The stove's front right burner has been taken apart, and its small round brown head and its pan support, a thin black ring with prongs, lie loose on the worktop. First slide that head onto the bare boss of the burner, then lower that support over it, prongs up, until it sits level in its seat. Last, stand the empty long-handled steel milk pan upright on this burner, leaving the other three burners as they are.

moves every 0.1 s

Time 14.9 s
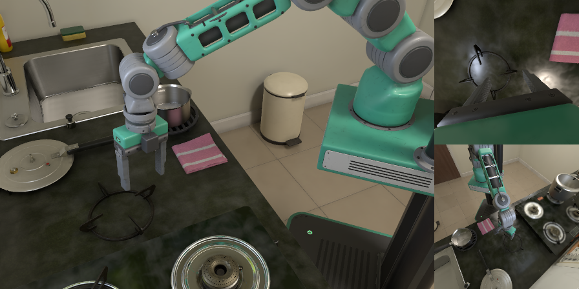C540 R457665418492599493575510566084e544557443

R500505499500500500493
R500512499
R500521499
R500524499
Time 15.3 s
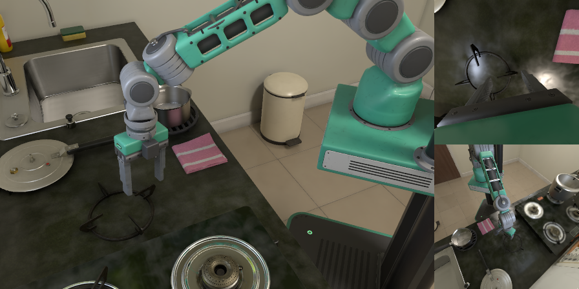C540 R457671417492599493575510566077e542559442

R500523499
R500517500
R500509500
R500505500
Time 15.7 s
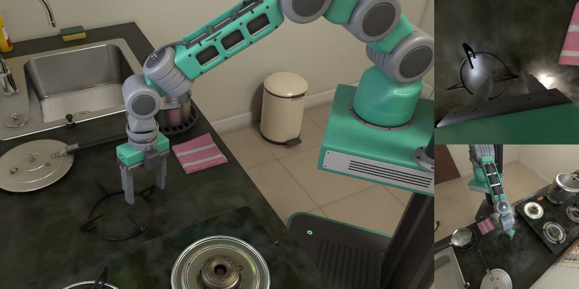C540 R457677417492599493575510566077e540562442

hold
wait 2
R500499500500500500460
R500500500500500500460
R500500500500500500460
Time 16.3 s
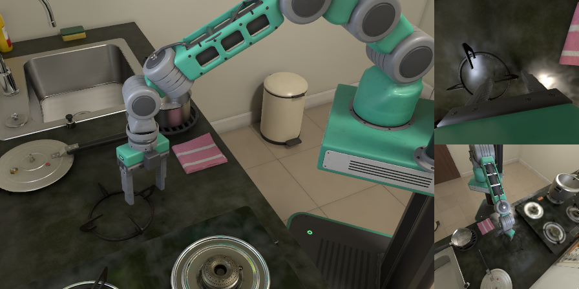C540 R457677417492599493575510566077e540563442

hold
R500500500500500500460
R500499500500500500460
R500498500500500500490
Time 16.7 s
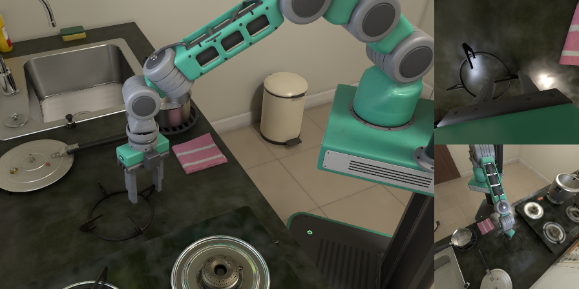C540 R457677417492599493575510566058e540563442

R500491500500500500490
R500480500500500500490
R503465497
R507454494
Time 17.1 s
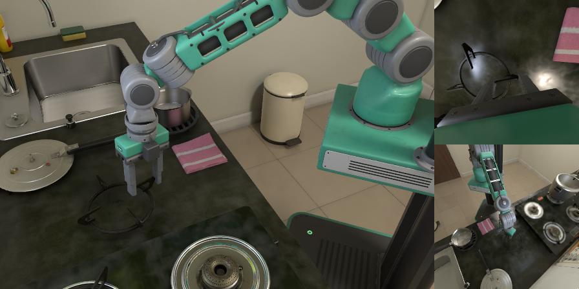C540 R458668416492600494575510566058e542559442

R512448489
R516448485
R521452480
R526457475
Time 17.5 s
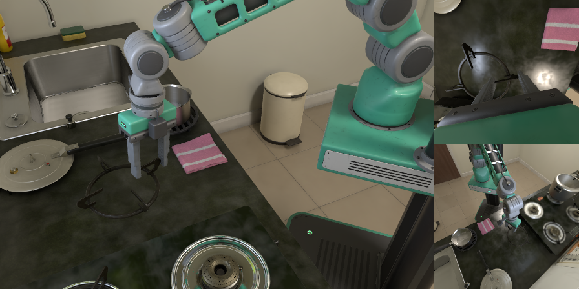C540 R465648410492600494575510566058e551548441

R532466470
R535476466
R539487463
R540494462
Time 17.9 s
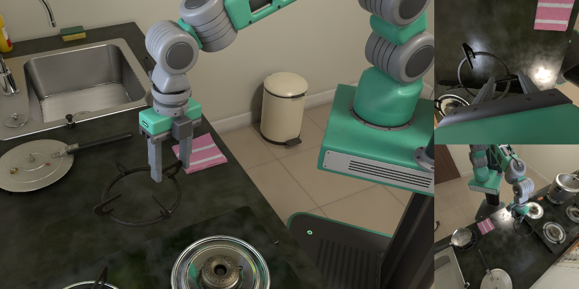C540 R479640396492600494575510565058e562540438

R541498461
R540499461
R541501461
R540500462
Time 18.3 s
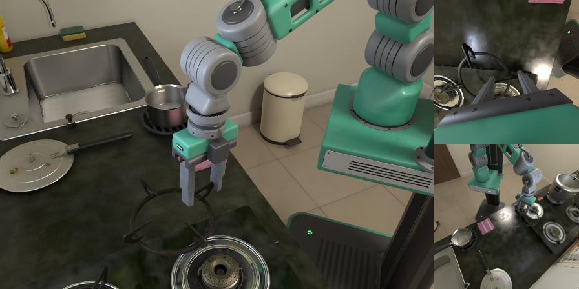C540 R496640380492600494575510566058e570536434

R540499461
R540500462
R538503463
R534508468
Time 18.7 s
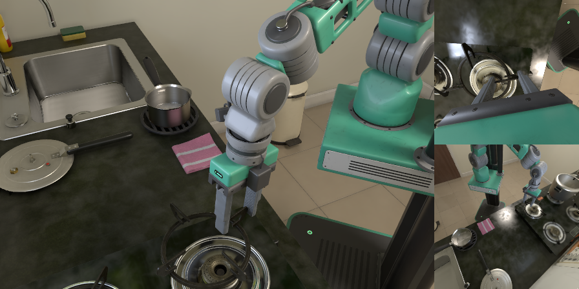C540 R511641365492600494575510565058e577535429

R523515478
R512519489
R504517496
R501511499
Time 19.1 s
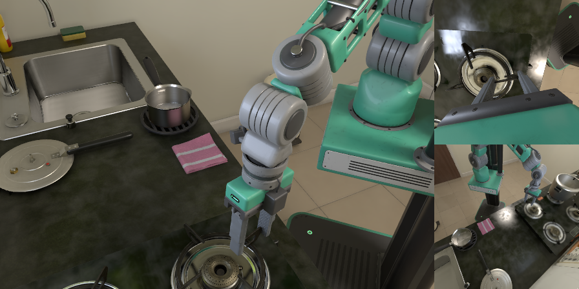C540 R516648360493600494575509566058e577537426

R500506500
R500502500499500501500
hold
R500499500
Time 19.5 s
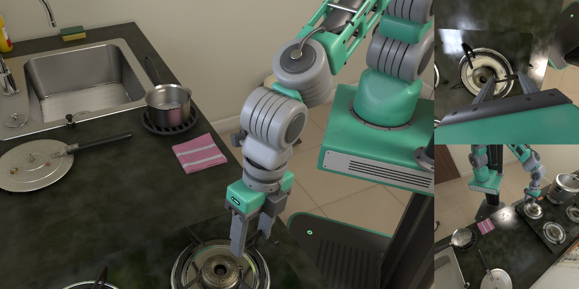C540 R516649360492599493575510565058e577537426

hold
hold
R499502500496500504500
R499505499494500507500
R500506500494500507500
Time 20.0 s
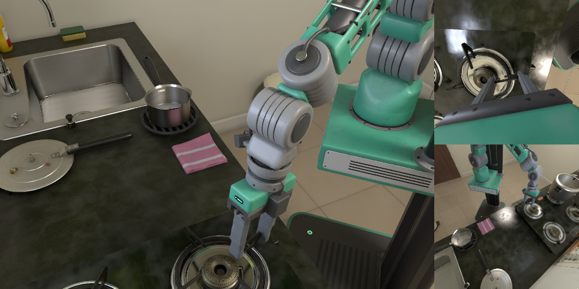C540 R516650360487598488574518565058e578536427

R501505500
R502504503
R503501503501500499500
R502499503502500498500
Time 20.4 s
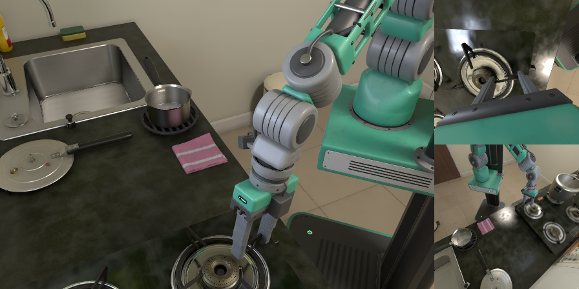C540 R516652360485598487574519565058e579536428

R501500502503500496500
R501501501504500495500
R501501501505500495500
R500501500
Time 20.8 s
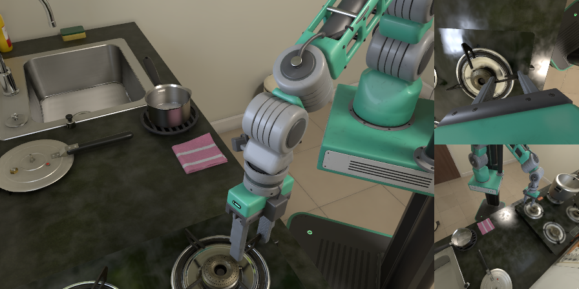C540 R516652360491599493575511566058e577538425

R500501500502500498500
hold
hold
R500501500
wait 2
R500502500500500499512
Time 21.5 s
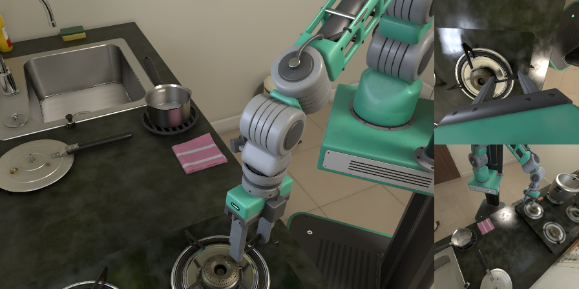C540 R516652360492599493575510566058e576538425

hold
hold
hold
hold
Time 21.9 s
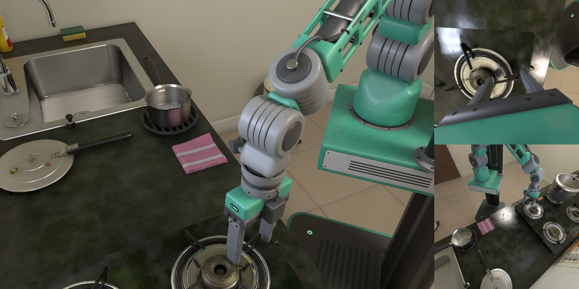C540 R516652360493600493575510566070e576539424

R500499500
R500494500
R500484501
R497477510
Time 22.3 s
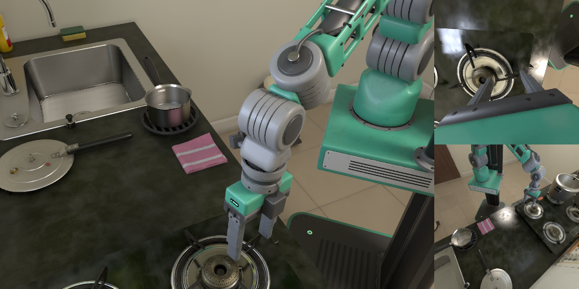C540 R516648360493600493575510566070e576538425

R491477527501499500500
R486483543501497500500
R484492553501496499500
R483499556501494499500
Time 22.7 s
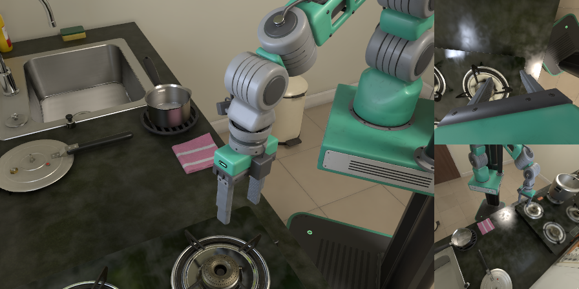C540 R511643378494600494572509569070e579533434

R482502557501493500500
R482502558500493500500
R483502558500493500500
R482502558501493500500
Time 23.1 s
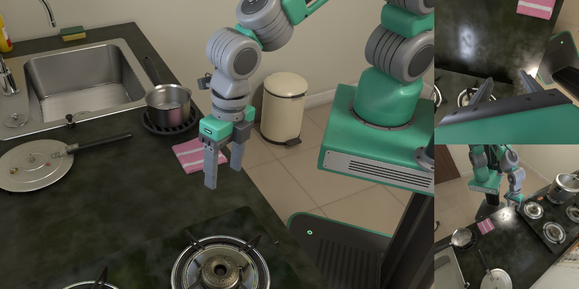C540 R503643401494600492564509576070e579531443

R482502557501493500500
R482502557501493500500
R482502557500493501500
R482502557500493501500
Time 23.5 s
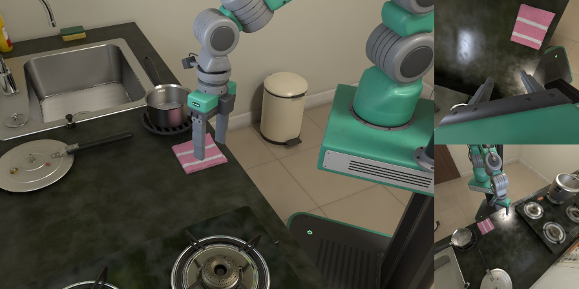C540 R496644424495599492556510582070e578530450

R482502557501493501500
R482502557501493501500
R482502557500494501500
R482502557500494502500
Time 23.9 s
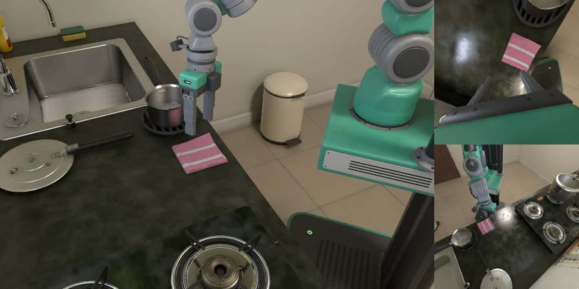C540 R489645447494599491548511587070e574531456

R481501557500493502500
R481502557501493502500
R481502556501493502500
R482502556501493502500
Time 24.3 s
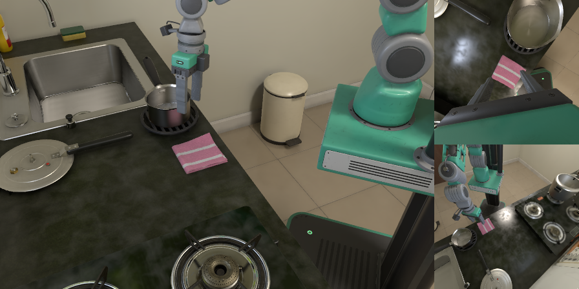C540 R482646470493599490538512591070e568534464

R482501556500493502500
R482502556500493502500
R482502557501494503500
R482502556501494503500
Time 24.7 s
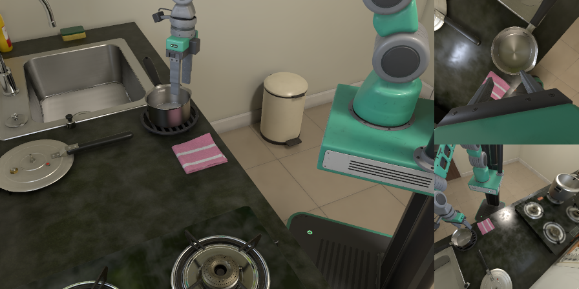C540 R474647493491599489529513595070e562540474

R482501556501494503500
R483505552501496502500
R486510544501498501500
R490514530501499501500
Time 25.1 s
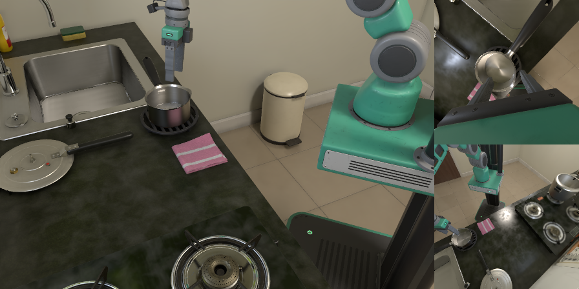C540 R468649513490599489524513596070e555549484

R494515516
R498512506
hold
R500503500500500500500
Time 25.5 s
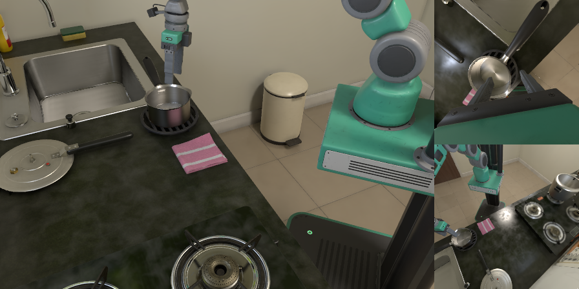C540 R467653516489599489523513596070e553553486

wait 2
R500500500
hold
R500501500500500500472
R500507500
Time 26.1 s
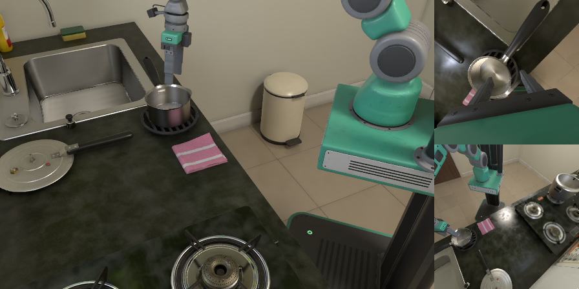C540 R467654516489599489523513596070e553553487

R499514500
R499523500499500501500
R499528501
R501527500
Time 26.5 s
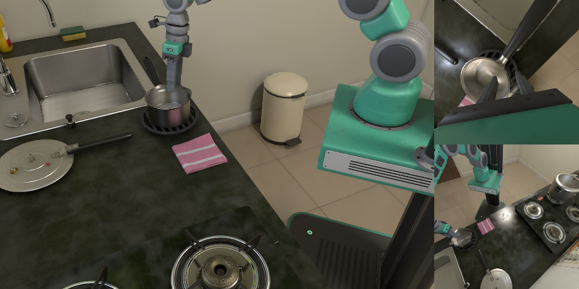C540 R467663516489599488523514596043e551556488

R500520500
R500511500
R500506500
hold
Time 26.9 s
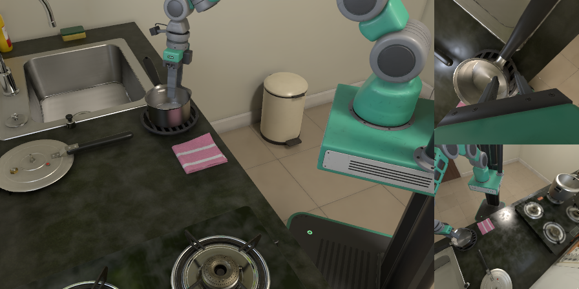C540 R467668516488599488523514596042e550558489

hold
hold
R500493500
R500484500
R500474500
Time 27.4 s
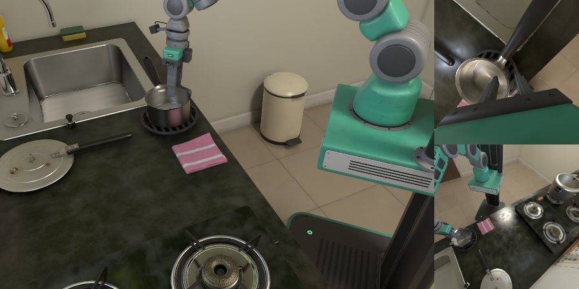C540 R467665516488599488523514596042e550557488

R500470500
R500473501501499500500
R500481500
R499490499
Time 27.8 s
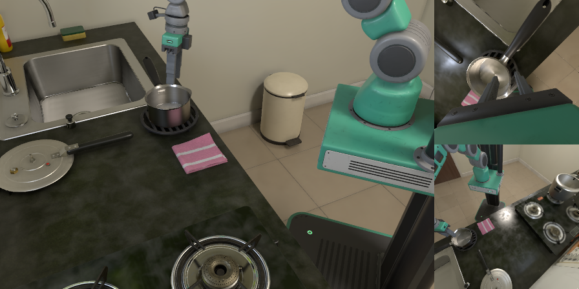C540 R467655516488599489522513597042e553553487

R499496500
hold
hold
hold
